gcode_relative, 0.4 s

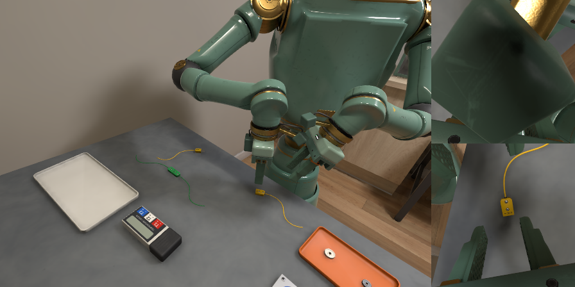R 395 -227 64, 2 7 -100, 99 -13 1, 38. L 405 -146 95, -2 -46 -89, -100 3 1, 38. Camera 861 -330 459, -83 -4 -56, -8 99 6

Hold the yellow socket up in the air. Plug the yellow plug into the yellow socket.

T1 G91 G1 X-49.3 Y-69.3 Z24.2 A8.8 B-1.1 C4.2 S38.3
T2 G91 G1 X1.1 Y-26.5 Z-30.2 A-2.0 B0.1 C-7.0 S38.2
